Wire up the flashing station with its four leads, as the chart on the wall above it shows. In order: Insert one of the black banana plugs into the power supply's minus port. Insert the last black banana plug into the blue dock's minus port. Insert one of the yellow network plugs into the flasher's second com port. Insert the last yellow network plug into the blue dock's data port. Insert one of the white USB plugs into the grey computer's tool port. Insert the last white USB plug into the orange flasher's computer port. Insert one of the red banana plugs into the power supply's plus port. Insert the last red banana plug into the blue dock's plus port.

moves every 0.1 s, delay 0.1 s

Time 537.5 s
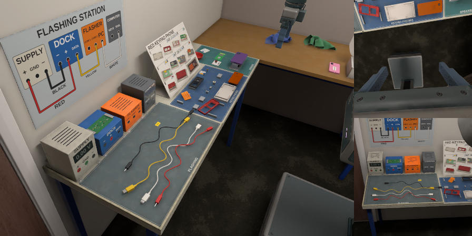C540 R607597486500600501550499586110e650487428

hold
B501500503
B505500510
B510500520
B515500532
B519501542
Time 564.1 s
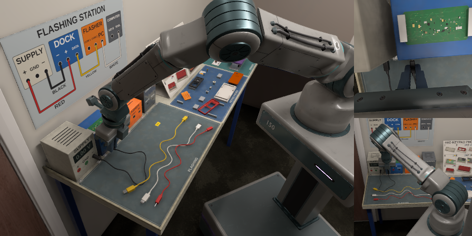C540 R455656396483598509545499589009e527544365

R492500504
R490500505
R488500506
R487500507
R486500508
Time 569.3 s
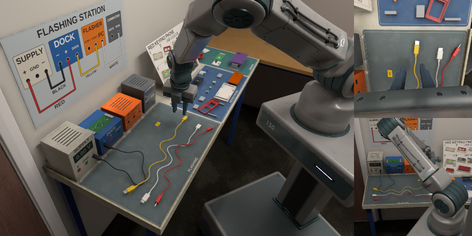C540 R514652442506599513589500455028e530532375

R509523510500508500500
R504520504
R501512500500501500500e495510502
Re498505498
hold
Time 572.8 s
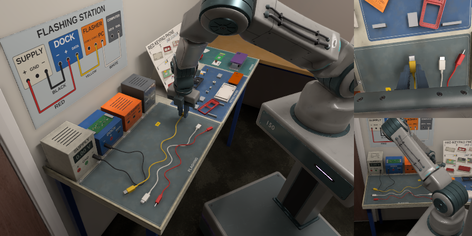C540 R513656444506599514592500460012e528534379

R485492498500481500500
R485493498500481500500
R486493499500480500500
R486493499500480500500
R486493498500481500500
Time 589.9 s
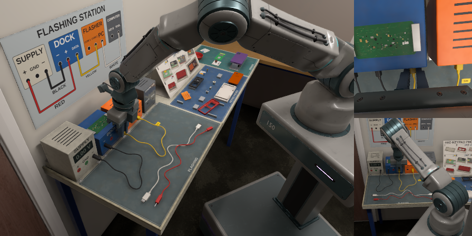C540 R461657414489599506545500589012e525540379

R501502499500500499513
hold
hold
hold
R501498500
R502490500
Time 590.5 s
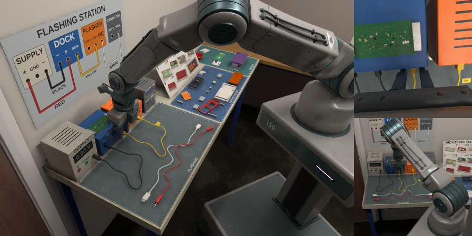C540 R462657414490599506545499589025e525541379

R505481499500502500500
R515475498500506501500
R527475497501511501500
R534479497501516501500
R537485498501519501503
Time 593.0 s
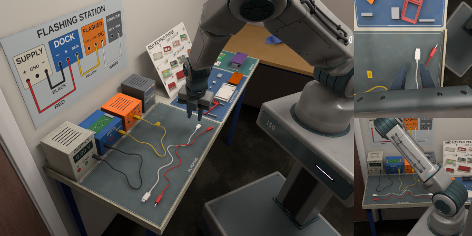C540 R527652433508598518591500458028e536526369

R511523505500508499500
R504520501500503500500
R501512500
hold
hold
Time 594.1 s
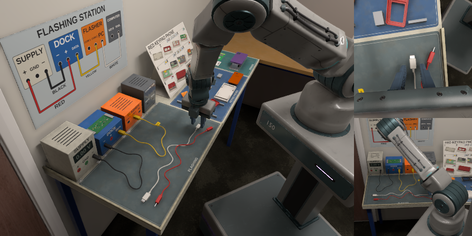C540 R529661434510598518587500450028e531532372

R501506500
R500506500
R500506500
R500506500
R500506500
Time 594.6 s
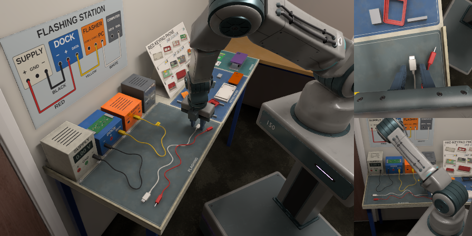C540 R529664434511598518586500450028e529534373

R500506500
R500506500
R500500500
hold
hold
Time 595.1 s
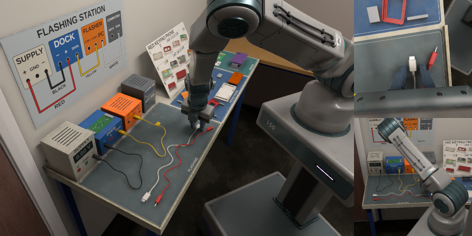C540 R529665434511598518587500450028e529535374

hold
hold
hold
R500500500500500500472
hold
hold
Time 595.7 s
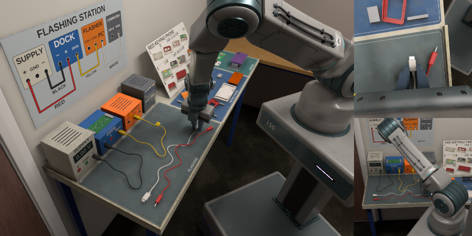C540 R529665434511598518587500450014e529535374

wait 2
R500494500
R500485501500499500500
R496479505500495500500
R491479510500489500500
R487483514500485500500
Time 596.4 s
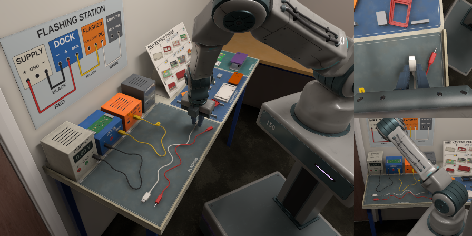C540 R527658435509598519590500457014e532530373

R486488516500482500500
R485492517500481500500
R485493518500481500500
R485493517500481501500
R485492517500480501500
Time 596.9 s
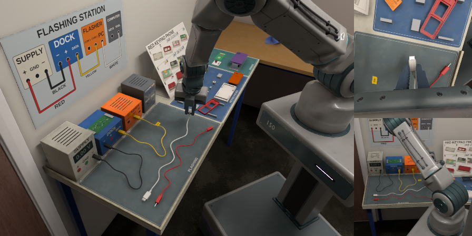C540 R519653444502598521599500489014e533525382

R485492517500480500500
R484493516500481500500
R485494515500481500500
R485494515500481500500
R485495514500481501500e503496519
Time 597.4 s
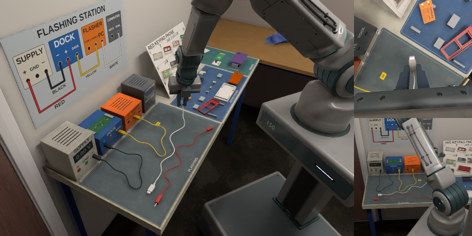C540 R511649452495598521597500524014e534521393

R485496512500481501500e503496519
R486498510500481500500e504496521
R487499509500481500500e504496522
R487500508500481501500
R487500507500481501500
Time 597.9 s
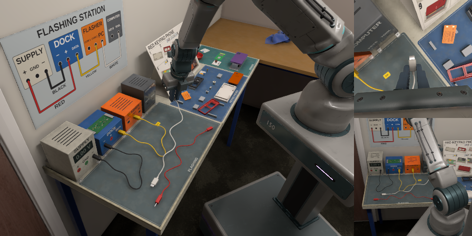C540 R503648458487598517581500558014e536519403

R487500507500481501500
R487501506500480500500
R487501507501481500500
R487501507501481501500
R487505506500482501500
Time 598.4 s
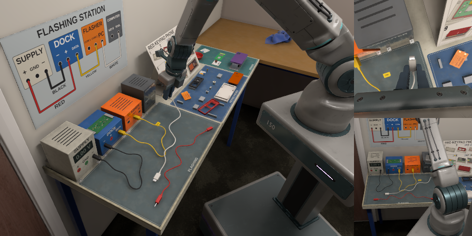C540 R497649461482597513559500581014e538519414

R487511507500484500500
R489517505500489500500
R492518503
R496513502
R498506501500500500500
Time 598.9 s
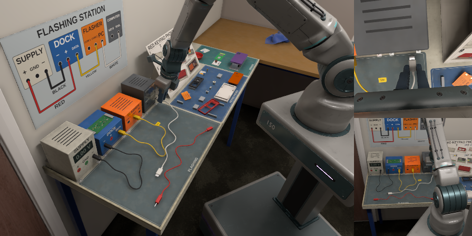C540 R492656463480597510545500589014e536525422

hold
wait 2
R499501501
R498501502499500499500
R497501503499499498500
R495500503499499498500
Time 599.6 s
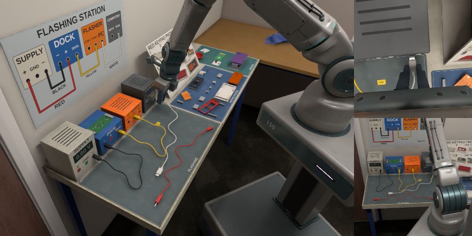C540 R491657464481598509545500589014e534527421

R495500503
R495500503
R495501503
R494501503
R492501504
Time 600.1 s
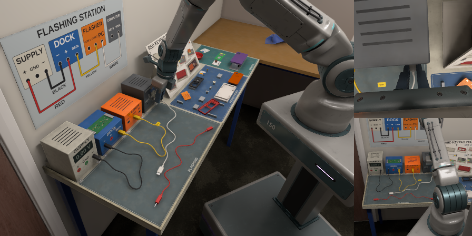C540 R490656465483598508545500590014e533529420

R490501505
R489502506
R488502507
R488502506
R487502507
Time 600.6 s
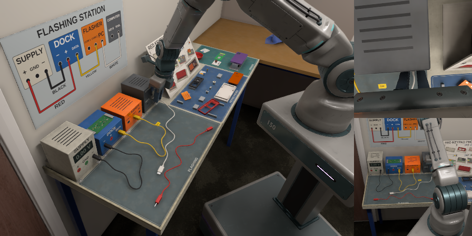C540 R488656465484598508544500590014e532530419

R484502508
R482502510
R498502501500500500500
hold
hold
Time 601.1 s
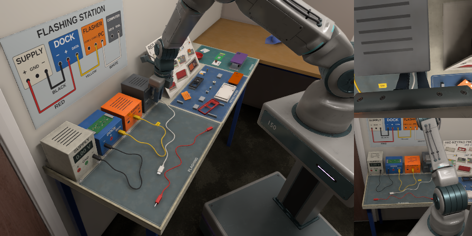C540 R488656465485599507545500589014e532530419

hold
hold
hold
R500502500
R501502499
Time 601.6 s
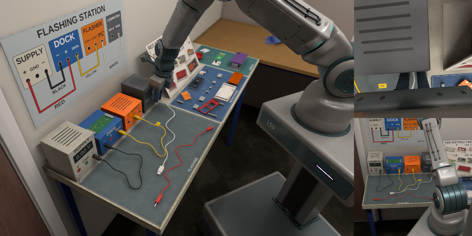C540 R488656465485599507545500589014e532530419

hold
hold
hold
R501502499499500499513
hold
R500499500
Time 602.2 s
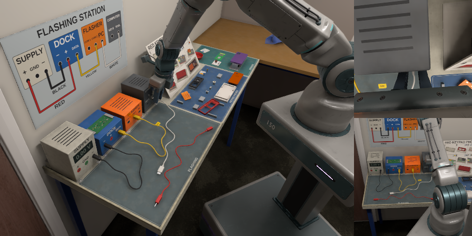C540 R489657465485599507545501589027e532530419

R502489498
R505480494501498500500
R512474483501494501500
R519474470501489501500
R522478459500485502500
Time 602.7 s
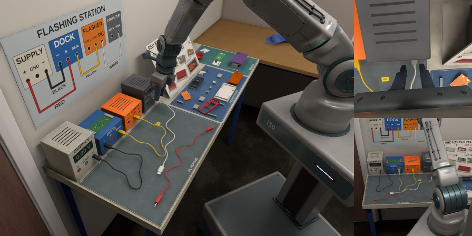C540 R492649460484598507540500592027e538519416

R522485454501482502495
R517492456501480501500
R510496460500480501500
R502500465499480500500
R499503468499480500500
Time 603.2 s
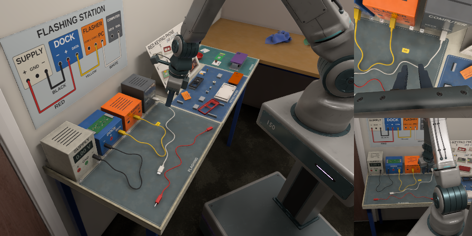C540 R501643439480598502507500600022e548508415

R497505469500479500500
R497505469500480500500
R497504469499480500500
R497504469499480500500
R498504470500480501500
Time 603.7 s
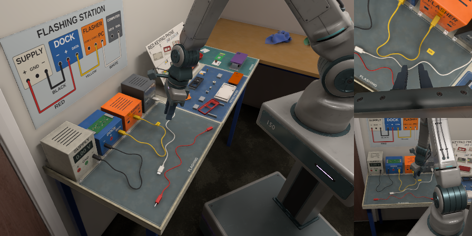C540 R500645423481598494471500596022e547509415

R498504469500480501500
R497504469499480500500
R497504470499480500500
R497505470500480500500
R498505470500480501500e493505489
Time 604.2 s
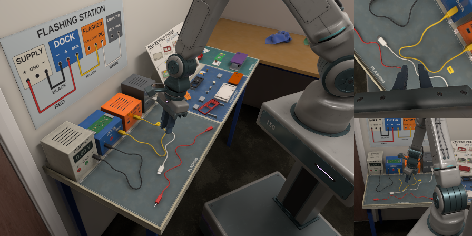C540 R499648405484598486436500577022e544511412

R498504469500479501500e493505489
R498504470499480500500e493505490
R498504470499480500500e492506490
R498506470500480500500e492507490
R498512473500482501500e488512492
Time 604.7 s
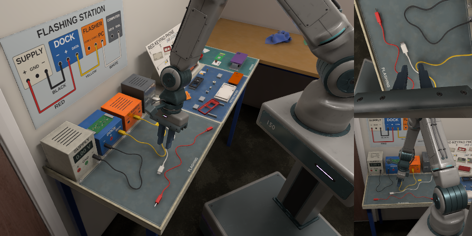C540 R498651389490598481412500548022e541514406

R498519478500485501500e485517494
R499523487500491500500
R500521494
R500512499
hold
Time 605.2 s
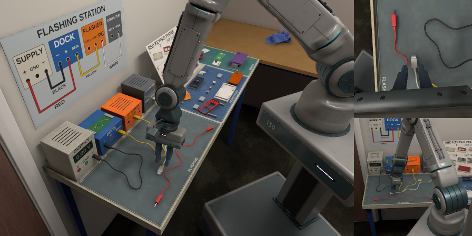C540 R497660383493598480406500535022e534522404

hold
hold
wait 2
R499500501499499500500
R497501503
R497502504499499500500
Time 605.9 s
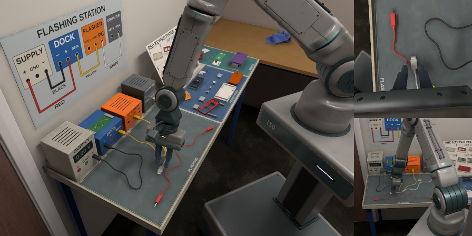C540 R497660384493597479406500534022e534522406

R498504502
R499505500
R500506499
R500506500
R500506500
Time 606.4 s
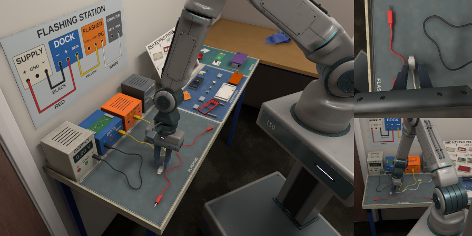C540 R497663384493597479406501534022e533525407

R500506500
R500506500
R500506500
R500506500
R500506500
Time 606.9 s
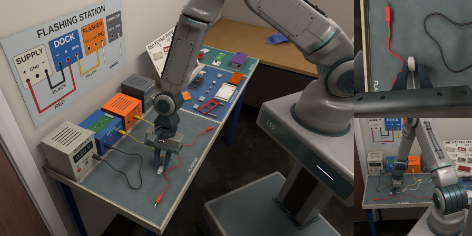C540 R496665384493597479406500534022e531527408

R500500500
hold
hold
hold
hold
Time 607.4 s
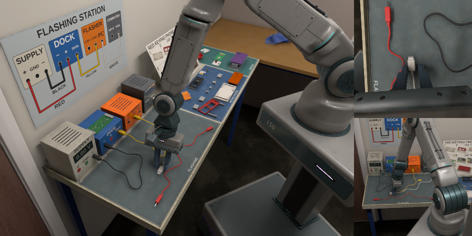C540 R496665384493597479406500534022e531527408

hold
R501500500500500500478
hold
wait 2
R500495500
R500485501500501500500
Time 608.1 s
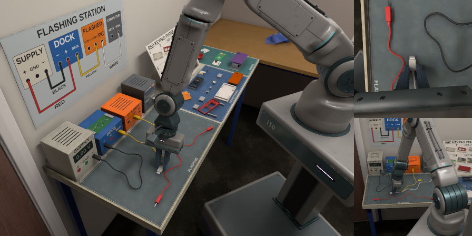C540 R497665384493597478406501534014e532526408

R499478506500505500500
R498477513500511500500
R498480519500515500500
R498485523500518500500
R498488524500520500500
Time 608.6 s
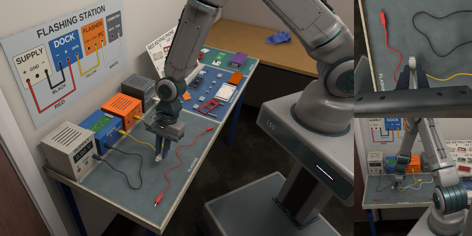C540 R496654393488597481417500555014e538517409

R497489524500520500500
R498489524500520500500
R498489525500520500500
R498490525501520500500
R497490525501520500500
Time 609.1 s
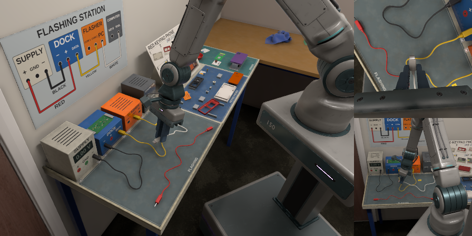C540 R494648405481597487442500581014e543512411

R497491524500520500500
R497493524500519500500
R496495523500519500500
R494497522500520500500
R493500522500520500500
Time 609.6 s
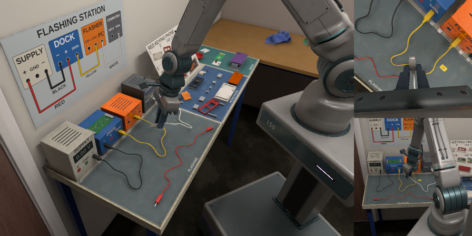C540 R492645416478597493471500596014e544510411

R493502522500520500500
R493503522500520500500
R492503522501520500500
R492504521501519500500
R491505521500519500500e489510488
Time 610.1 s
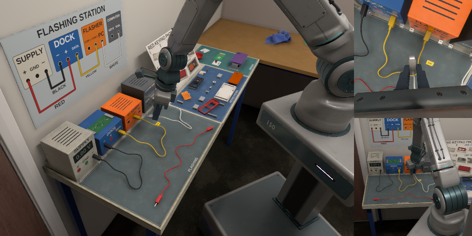C540 R488647427477597502506500600014e541514407

R492504522500520500500
R492504521500520500500
R492507520501519501500
R491514519500517501500
R492519516500512500500
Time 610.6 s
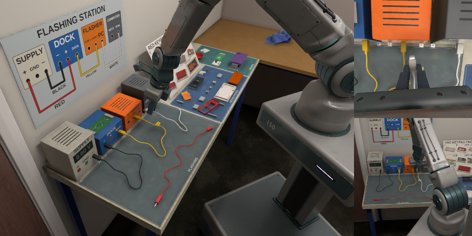C540 R483652439478597510542500591014e535521402

R494520510500506500500
R496515504
R498507501
R500501500500500500500
hold
